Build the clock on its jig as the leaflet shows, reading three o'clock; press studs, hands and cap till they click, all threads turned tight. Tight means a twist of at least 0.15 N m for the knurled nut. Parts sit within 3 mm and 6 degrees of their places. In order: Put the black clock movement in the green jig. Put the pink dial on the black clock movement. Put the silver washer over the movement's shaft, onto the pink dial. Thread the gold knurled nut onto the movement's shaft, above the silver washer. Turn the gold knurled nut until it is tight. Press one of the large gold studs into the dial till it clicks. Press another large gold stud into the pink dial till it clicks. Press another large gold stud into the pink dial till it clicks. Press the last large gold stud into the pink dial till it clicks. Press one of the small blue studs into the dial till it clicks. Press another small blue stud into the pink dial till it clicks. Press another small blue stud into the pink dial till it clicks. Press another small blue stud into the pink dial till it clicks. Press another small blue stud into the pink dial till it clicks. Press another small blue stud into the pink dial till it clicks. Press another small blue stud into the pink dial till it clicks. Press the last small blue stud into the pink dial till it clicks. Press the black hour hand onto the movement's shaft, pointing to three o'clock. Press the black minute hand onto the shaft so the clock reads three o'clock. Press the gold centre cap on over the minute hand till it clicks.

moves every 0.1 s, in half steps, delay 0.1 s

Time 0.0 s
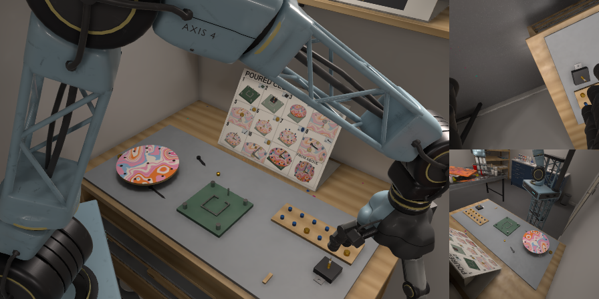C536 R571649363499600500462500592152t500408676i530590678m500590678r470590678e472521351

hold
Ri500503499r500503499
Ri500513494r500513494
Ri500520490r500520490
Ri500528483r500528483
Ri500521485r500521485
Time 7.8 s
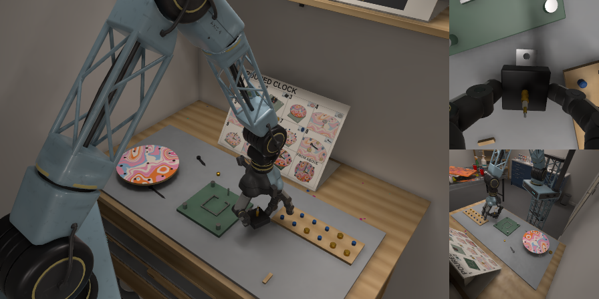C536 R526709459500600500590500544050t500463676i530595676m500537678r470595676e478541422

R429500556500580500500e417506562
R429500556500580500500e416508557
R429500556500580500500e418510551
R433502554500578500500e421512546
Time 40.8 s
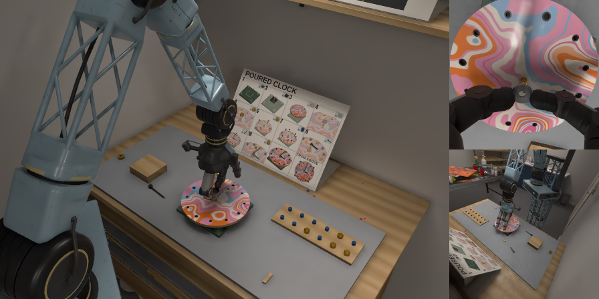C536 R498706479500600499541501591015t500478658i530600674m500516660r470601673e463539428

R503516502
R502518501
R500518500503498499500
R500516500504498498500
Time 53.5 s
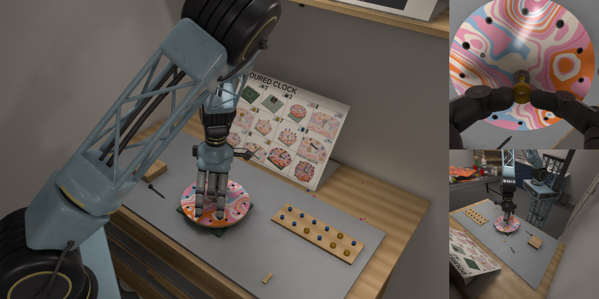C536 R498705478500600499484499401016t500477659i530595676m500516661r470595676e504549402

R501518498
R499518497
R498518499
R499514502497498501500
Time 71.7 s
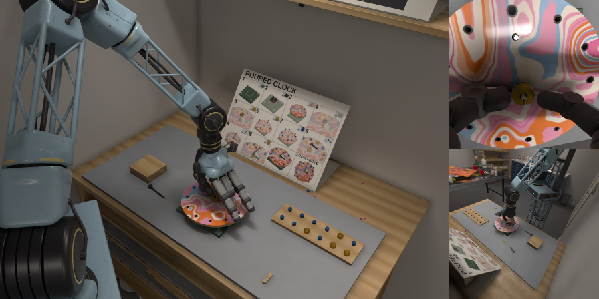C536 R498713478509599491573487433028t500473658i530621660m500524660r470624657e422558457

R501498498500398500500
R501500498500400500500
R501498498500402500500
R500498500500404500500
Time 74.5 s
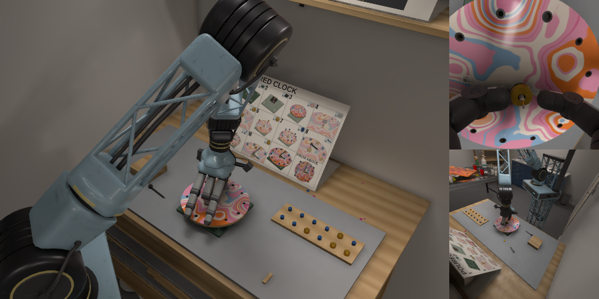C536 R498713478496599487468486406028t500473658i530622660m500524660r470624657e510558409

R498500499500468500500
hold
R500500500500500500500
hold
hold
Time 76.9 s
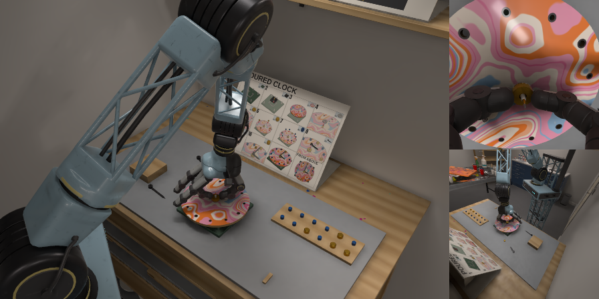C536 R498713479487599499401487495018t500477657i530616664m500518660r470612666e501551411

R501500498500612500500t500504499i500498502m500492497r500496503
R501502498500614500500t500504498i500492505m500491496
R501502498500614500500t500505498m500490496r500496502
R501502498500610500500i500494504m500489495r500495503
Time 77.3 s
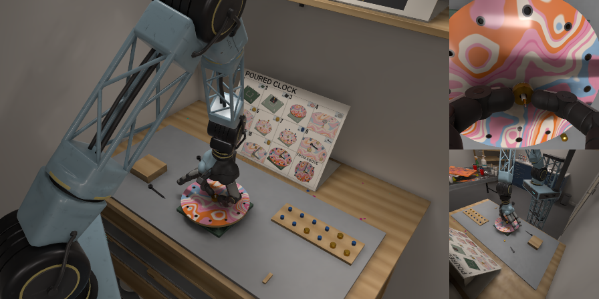C536 R498713479490599509429487570017t500477657i530613666m500518660r470610669e490545415

R501502498498606499500i500492504m500488495r500494503
R501502498498600499500t500506497i500492505m500488494r500493504
R500502500500594500500i500492504m500487494r500493503
R501502498500590500500i500494503r500494503e421496546
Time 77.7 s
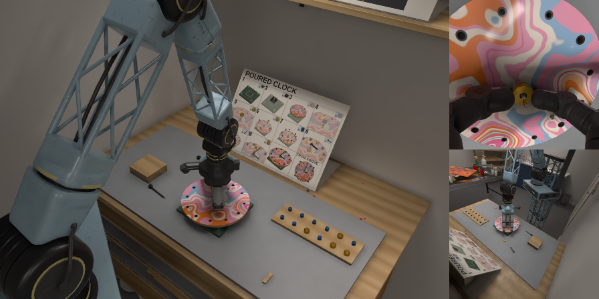C536 R498713479499599512498488599017t500477658i530603672m500518660r470603672e476541423

R501502498498586499500i500495502r500495502
R500502500498584499500
R500502500498584499500
R498502499500584500500t500507497i500498501r500498501
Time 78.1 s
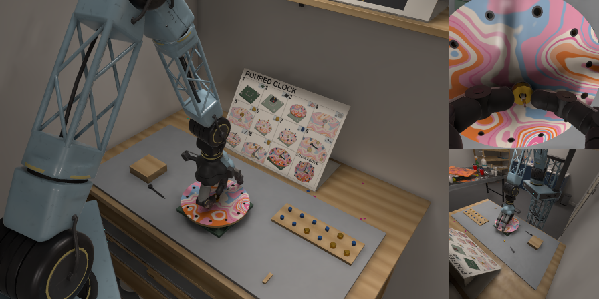C536 R499713479507599510558488581017t500477658i530597675m500517660r470596675e460541432

R498502499498586499500
R498502499498588499500
R498502499498590499500
R498502499501594498500
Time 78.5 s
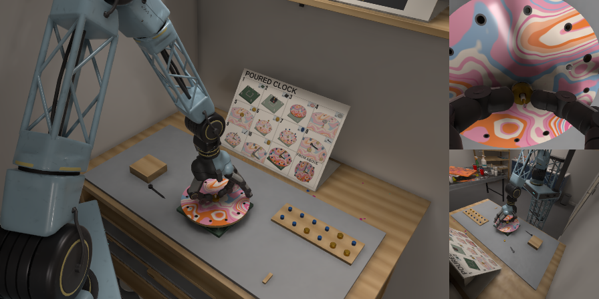C536 R499713479511599503594488531017t500477658i530595676m500517660r470595676e445544442

R498502499500598500500
R497502501498602499500
R499504502498602499500
R499504502498602499500e435556550
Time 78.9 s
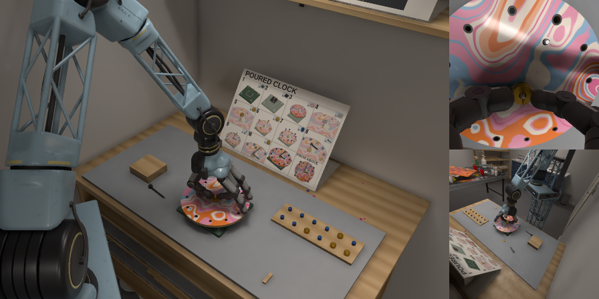C536 R499713478511599495592488462017t500477658i530595676m500517660r470594676e429551451

R500504500500602500500
R500504500500602500500
R500504500500602500500e466554537
R500504500500604500500
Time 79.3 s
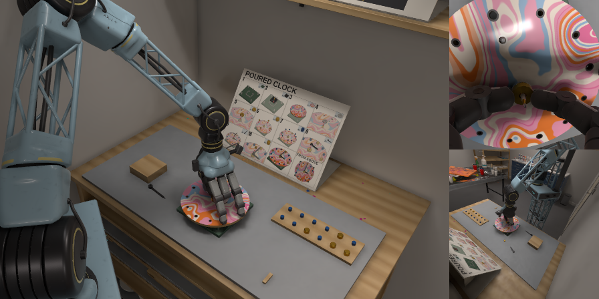C536 R499713478505599488542487410017t500477658i530595676m500517660r470594676e419561460

R500504500498604499500
R500504500499602502500
R500504500499602502500e497536522
R500504500500590500500
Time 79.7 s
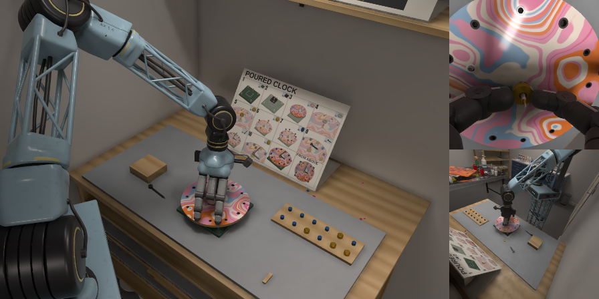C536 R498713478496599487469486406017t500477658i530595676m500517660r470594676e414571466

R500504500500574500500
R501504498500548500500e502514508
hold
hold
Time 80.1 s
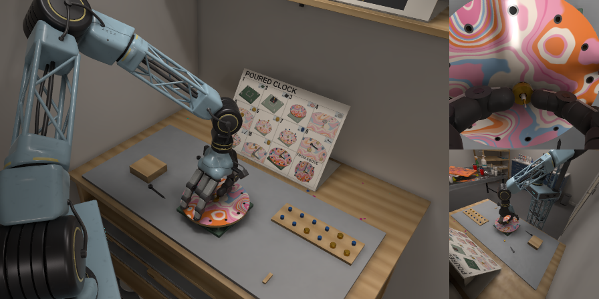C536 R498713479490599491425487435017t500477658i530595676m500518660r470594676e414575469

Rt500506497m500489494
Rt500503499m500495498
Rt500499500m500499500
Rm500501500
hold
Rt500498500m500501500
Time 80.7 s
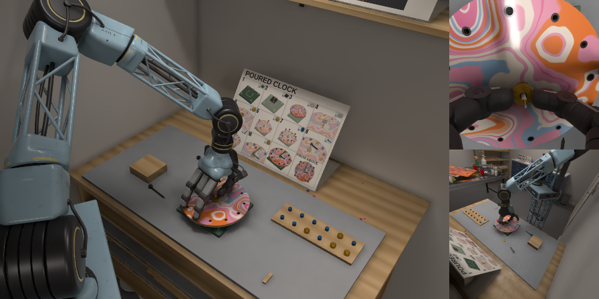C536 R498713479490599491424487436018t500477658i530595676m500518660r470594676e414575469

Rt500497500m500503500
Rt500495500m500505501
Rt500497500m500506501
R498500499t500499500i500512494m500504500r500513494
Ri500520489m500502500r500517491
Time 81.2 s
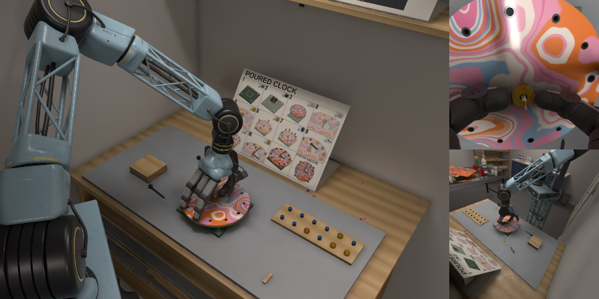C536 R498713478490599491424487436027t500473658i530595676m500523661r470595676e414576469

R500500500500482500500i500520488r500517490
R500500500500458500500i500516489r500516489
R500498500500430500500i500511491r500514490e501484491
R500498500500410500500i500508494r500510492
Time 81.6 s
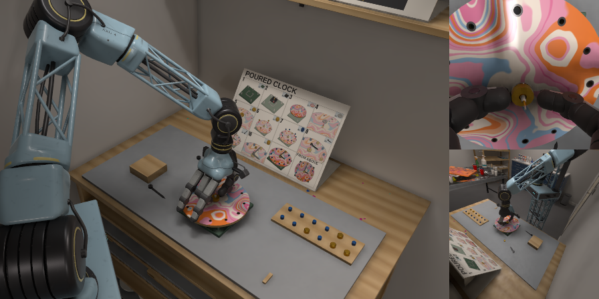C536 R498713479491599490434486426028t500473658i530616664m500524660r470614665e414574468

R500500500500400500500
R500500500500398500500r500502498e507466478
R501500498500396500500t500501500i500501499r500503497
R498498499500396500500
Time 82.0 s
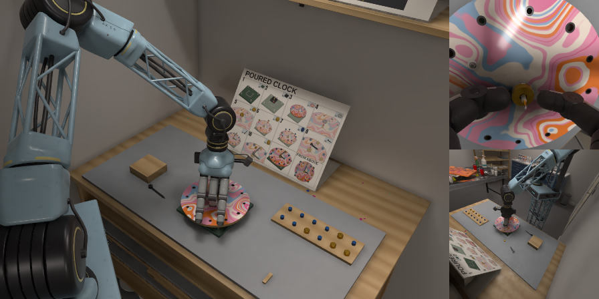C536 R499713478499599486496486401028t500473658i530624657m500524660r470622660e416568465

R499498497500398500500r500504496e521456468
R498498499500400500500
R498500499501402498500
R501498498501402498500
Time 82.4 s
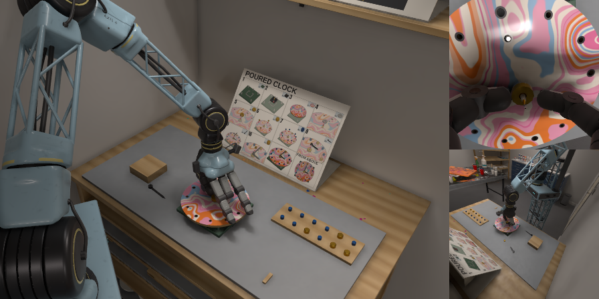C536 R499713478508599489565487425027t500474658i530625657m500524660r470622659e420559458

R501498498500402500500
R500498500500402500500
R500500500500404500500
R501498498500404500500
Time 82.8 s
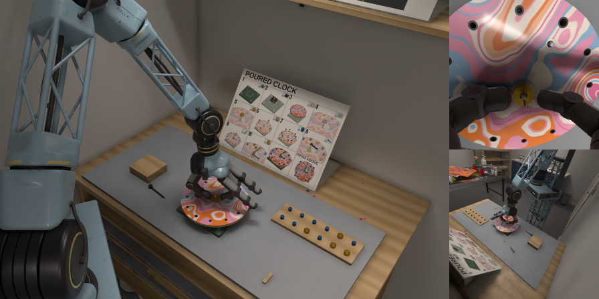C536 R499713479513599497598487486027t500474658i530625657m500524660r470622659e432549449

R501498498502408501500
R501498498502412501500
R501498498502414501500
R501500498499416502500
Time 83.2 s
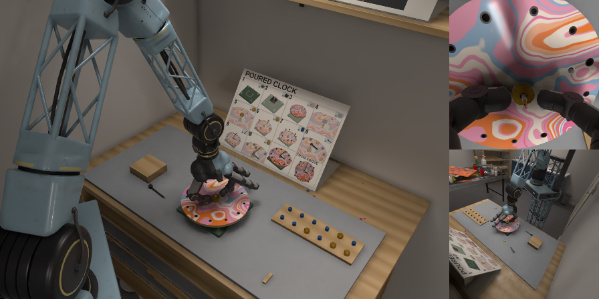C536 R499713479511599507581487557027t500474658i530625657m500524660r470622659e453542437

R501500498499418502500
R501500498501416503500
R501500498501414503500
R502500497501412503500e574502458
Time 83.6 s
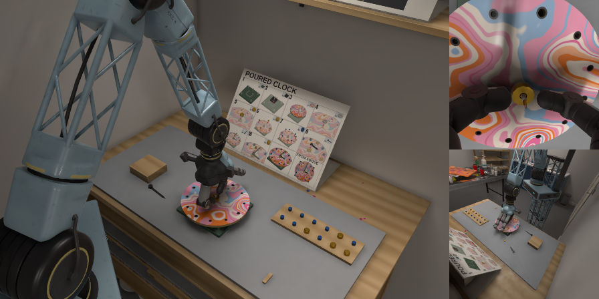C536 R498713479506599511540488591027t500474658i530625657m500524660r470622659e464541430

R499500497499408502500
R501500498499404502500
R501502498501398503500
R501502498501392503500
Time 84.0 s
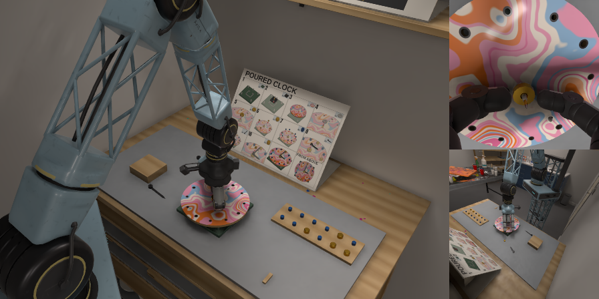C536 R498713479497599511475489596027t500474658i530625657m500524660r470622659e478541423

R501502498501388503500
R500500500501386503500
R500502500499388502500
R500500500500388500500
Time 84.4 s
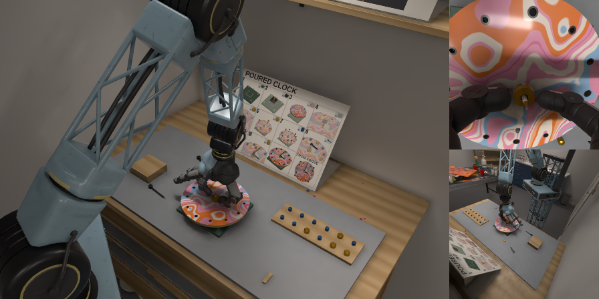C536 R498713479489599506413487549027t500474658i530625657m500525660r470622659e493546415

R500500500500388500500e545530487
R501500498499388502500
R500502500499388502500
R500502500500388500500
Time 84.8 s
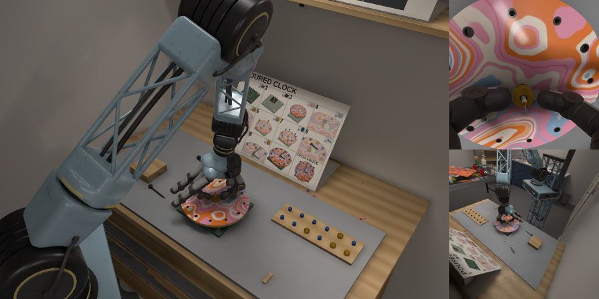C536 R498713478488599495406487470027t500474658i530625657m500525660r470622659e503553411

R497502501500388500500e524524500
R497500501500390500500
R497500501500408500500
R500500500500432500500
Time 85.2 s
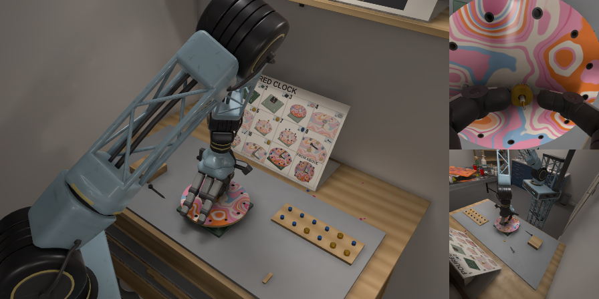C536 R498713478494599488457486411027t500474658i530625657m500525660r470622659e509558410

R498500499500462500500
R498500499
hold
hold
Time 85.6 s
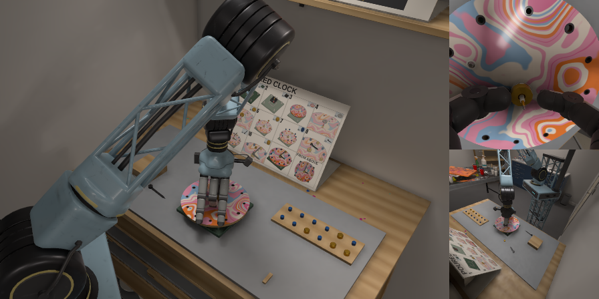C536 R498713478498599487489486402027t500474658i530625657m500524660r470622659e511560410

Rt500503500m500496499r500503497
Rt500504500m500495499
Rt500499500m500495500
Rm500495500
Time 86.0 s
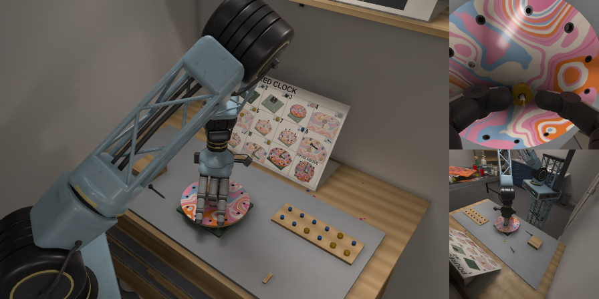C536 R498713478498599487488486402022t500476658i530625657m500521660r470621660e511560410

Rt500498500m500495500
Rm500495500
Rt500503499i500499501m500497498r500503497
Rt500504499i500496503m500496498r500501499
R502500501500514500500t500505499i500494505m500495498r500501499
R502500501500538500500m500495498r500501499
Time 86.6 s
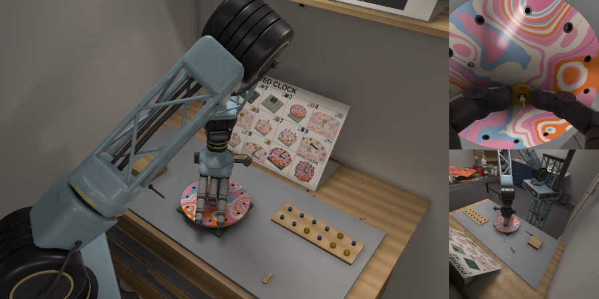C536 R498713478498599487487486402018t500475658i530622659m500517660r470620661e511559410

R500500500500568500500i500496503r500501499
R500500500500596500500i500497502
R503500499500612500500i500498502
R503500499500618500500r500502498
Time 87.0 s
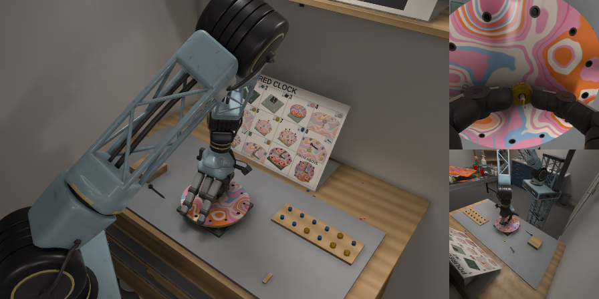C536 R498713478492599489438486423018t500476658i530617663m500517660r470618663e509557410

R503502499500618500500e464470507
R503500499500618500500
R501500498500618500500
R501500498500618500500
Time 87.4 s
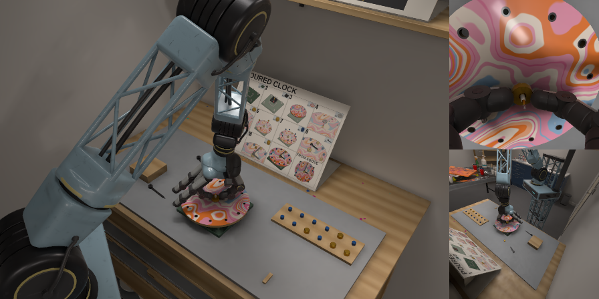C536 R498713479487599499401487496018t500476658i530617663m500518660r470616665e501552412

R501500498500618500500
R501500498500618500500
R501500498500616500500
R501500498501614498500
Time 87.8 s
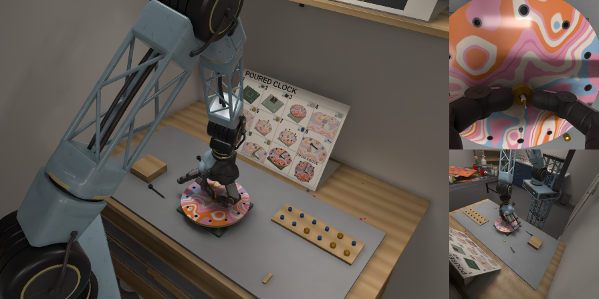C536 R498713479490599509432487572018t500477658i530617664m500518660r470615665e491545415

R501500498499608497500
R501500498498602499500t500502499
R501500498500596500500e424490545
R501500498500590500500
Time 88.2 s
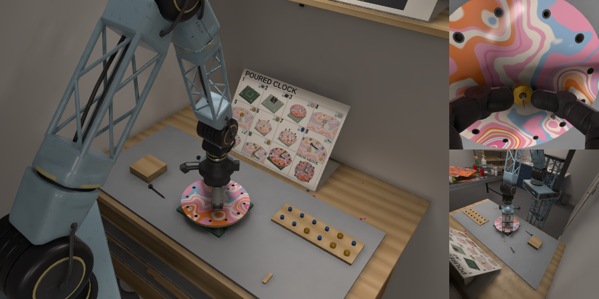C536 R498713479500599512501488599018t500477658i530617664m500518660r470615665e477541423

R499500497498584499500
R499500497498582499500m500494497
R498500499499582497500i500499500m500493497
R498502499501582498500i500499501r500504497
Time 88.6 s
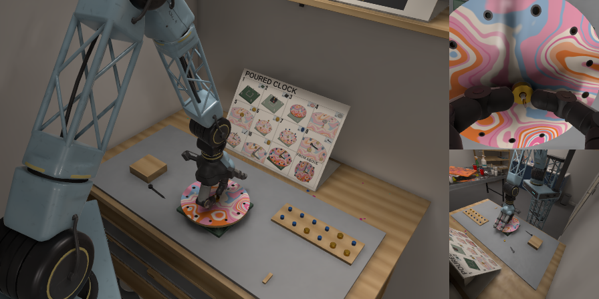C536 R499713479507599510559488580017t500477658i530617664m500517660r470615665e462541432

R498502499500584500500t500504498i500498501m500491496r500503497
R500502500498586499500i500497502m500490496
R497502501498586499500t500505498i500498501r500501499
R497502501498588499500t500506497i500498502m500489495r500495503
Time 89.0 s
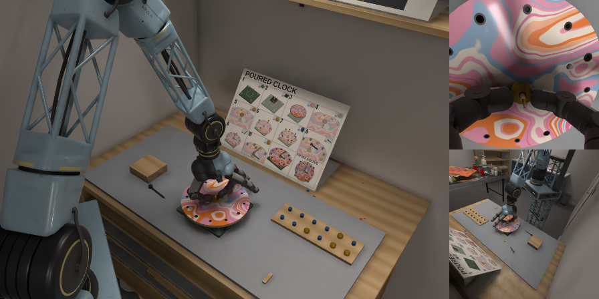C536 R499713479512599503594488531017t500476658i530614666m500517660r470618663e447543441

R500502500500594500500i500498502r500493505
R499502502498594499500t500507497i500497502m500488494e417546552
R499502502498582499500i500499500m500487493r500496503
R499502502498570499500t500508496i500499500r500497502
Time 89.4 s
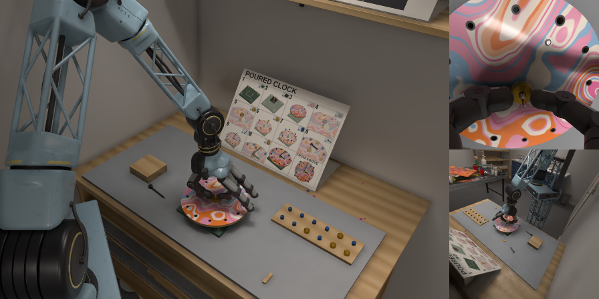C536 R499713478511599495593488466017t500477658i530611668m500517661r470612667e431550450

R500502500500562500500i500497502m500485492r500497502
R500502500500558500500
R500504500498556499500t500509496i500496502m500484491r500497502
R498504499498558499500t500510495i500497502m500483490r500497502e467536528
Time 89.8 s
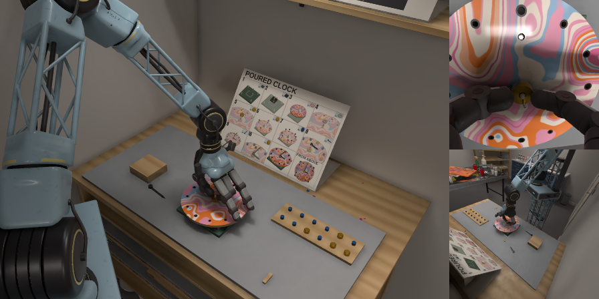C536 R499713478508599490569487429018t500476658i530609669m500517661r470609669e423557456

R498504499500558500500
R498504499500558500500i500498502m500481489r500497501
R498504499500558500500t500511495i500497502m500480488r500497501
R498504499499550502500
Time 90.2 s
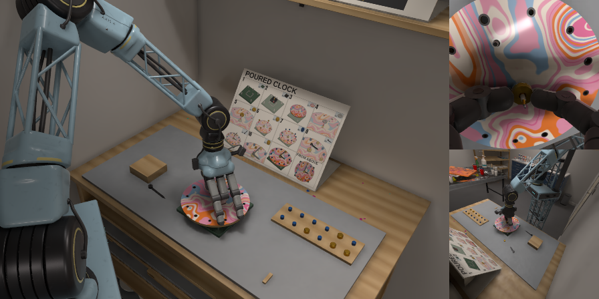C536 R499713478504599487534487407017t500477658i530606671m500517661r470605671e418563461

R498504499499528502500t500511494i500499500m500479487r500498501
Rt500511494i500499500r500498502
Rt500512494i500498501m500478486r500497502
Ri500496502m500477486r500497502
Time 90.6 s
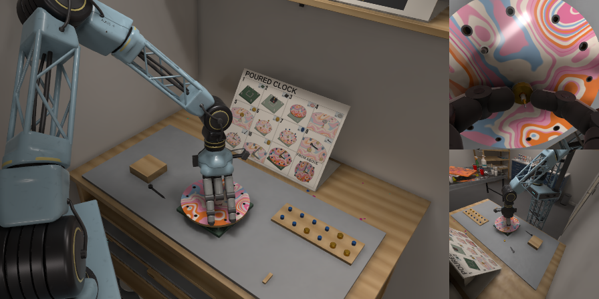C536 R499713478502599487518487402016t500478658i530603672m500517661r470603672e416565463

R498504499500506500500
R498504499500518500500t500513493i500496502m500476484r500497501e492516509
R498504499500530500500
R500504500499536502500t500514492i500497502m500475483r500497501
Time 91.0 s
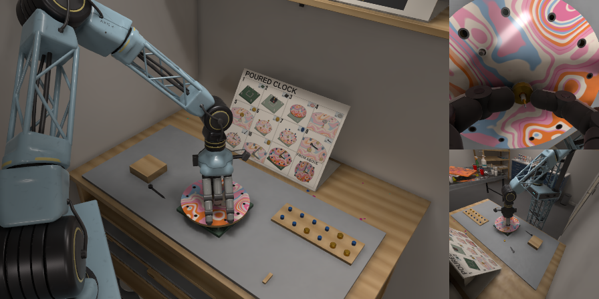C536 R499713478501599487510487401016t500478658i530599674m500517661r470599674e415566463

R500504500499532502500
R500504500500518500500i500497501m500474483r500498501
hold
hold
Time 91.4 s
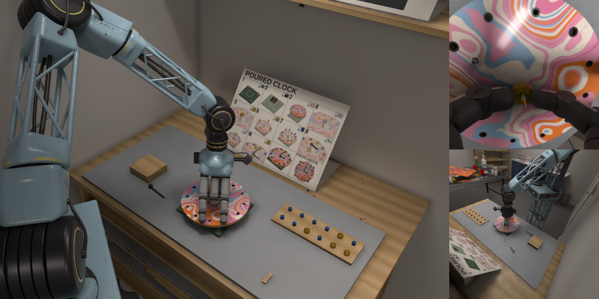C536 R499713478499599487493487401016t500478658i530596676m500517661r470596675e415569465

R500504500499516502500
R498504499499532502500
R500504500500538500500
R498504499498536499500
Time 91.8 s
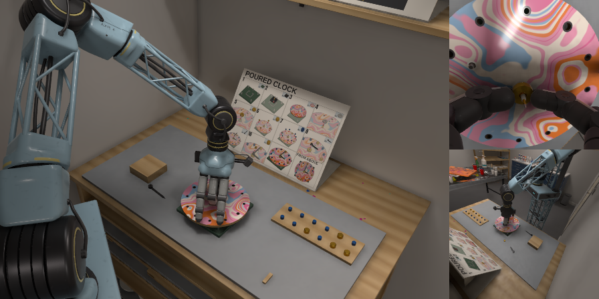C536 R498713478497599487477487404016t500478658i530595676m500517661r470596676e415570466

R498504499498524499500
hold
Ri500499500r500499501
hold
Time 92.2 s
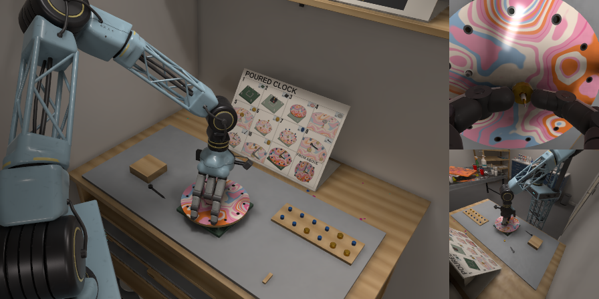C536 R498713478496599487467487406017t500477658i530595676m500517661r470596676e414571466

R500504500499504502500
R500504500499516502500e499512509
R500504500499530502500
R500504500500538500500
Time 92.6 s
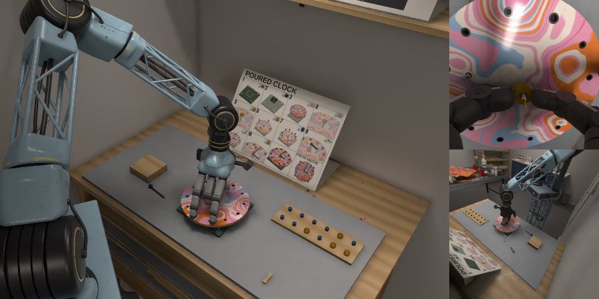C536 R498713478495599487461486409017t500477658i530594676m500518662r470595676e414572467

R500504500500536500500
R498504499500524500500
hold
hold
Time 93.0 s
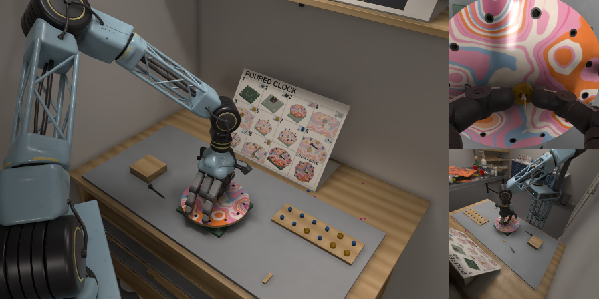C536 R499713478493599489444487418017t500477658i530594676m500518662r470595676e414573468

Rt500511495m500479487
Rt500504498m500492496
Rt500499500m500500501
Rm500501500
Rt500499500
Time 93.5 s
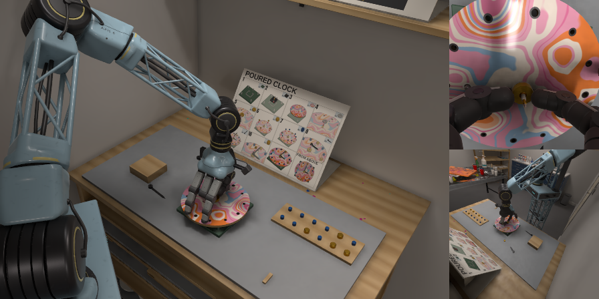C536 R498713478493599489444487418018t500477658i530594676m500518662r470595676e414573468

Rt500498500m500502500
Rt500496500i500502499m500504500r500502499
Rt500495500m500506500
Rt500497500i500505498m500506500r500505497
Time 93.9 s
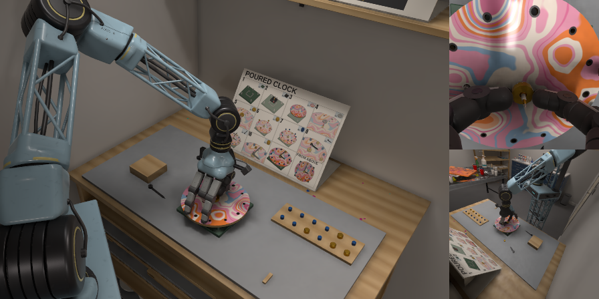C536 R498713478493599489443486419021t500475658i530594676m500520662r470595676e414574468

Rt500499500i500514493m500503499r500516491
R500498500t500502500i500517491m500500499r500519489
R500486500i500516490r500519488
R504474498i500515490r500513490
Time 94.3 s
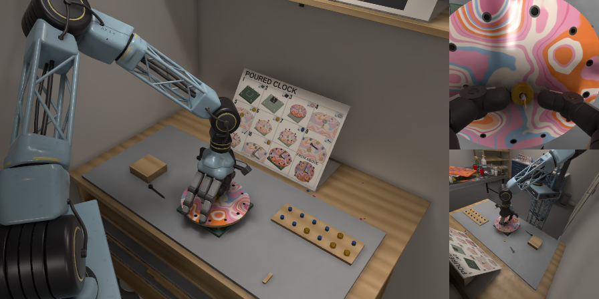C536 R498713478493599489444486419029t500473658i530607670m500525661r470610669e414574468

R523472491500498500500i500512491m500499499r500508493e511490495
R547480484500496500500r500504496e531498501
R574490475500494500500i500503497e556504506
R591496469502492501500i500501499e574508509
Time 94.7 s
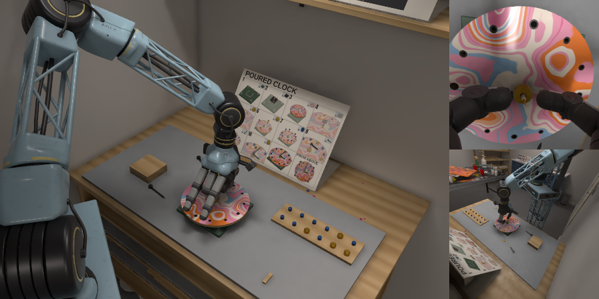C536 R505708476493599488445486417026t500474658i530624658m500524660r470619662e419572467

R600498466502490501500i500501499
R603500465501490498500i500504496
R603500465501490498500i500504497
R603500465501490498500
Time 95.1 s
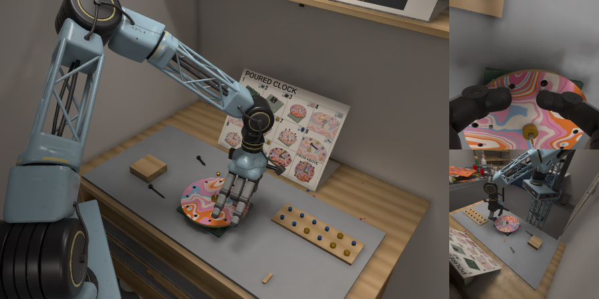C536 R522708471493599489450487414026t500474658i530622659m500523660r470619662e432574468

R603500465501490498500i500502498e580520499
R603500465501490498500e579522497
R602498467501490498500e579522493
R603498465501490498500e583520488
